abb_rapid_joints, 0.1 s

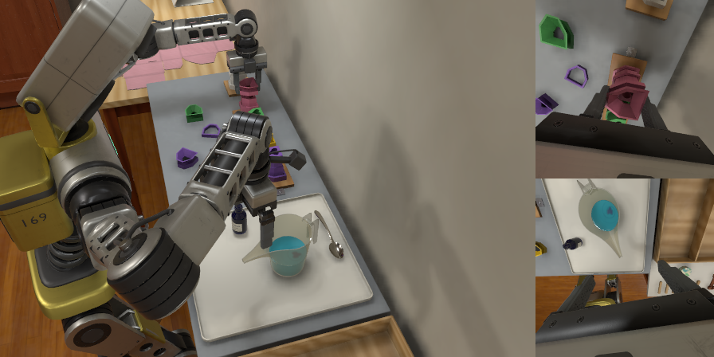R joints -4 123 27 127 -51 86 -135, 295 -276 1122, 0 0 -100, 0 -100 0, 110. L joints 89 40 -83 61 86 -95 -81, 567 315 984, 0 0 -100, 98 -20 0, 53. Torso joints 417. Base. Camera 45 -815 1806, 33 63 -70, 89 -46 1
T_ROB_R: MoveAbsJ [-3.8,122.7,27.0,127.1,-51.2,86.0,-135.2], vmax, fine, tool0;
T_ROB_R: g_MoveTo 110.0;
T_ROB_L: MoveAbsJ [89.0,39.8,-83.2,60.8,86.3,-95.0,-80.5], vmax, fine, tool0;
T_ROB_L: g_MoveTo 53.0;
Set_torso [416.9];
Set_base [0.0,0.0,0.0];

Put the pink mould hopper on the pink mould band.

T_ROB_L: MoveAbsJ [88.0,39.9,-83.2,61.2,86.0,-94.1,-80.8], vmax, fine, tool0;
T_ROB_L: g_MoveTo 43.0;
Set_base [-0.1,0.0,0.0];
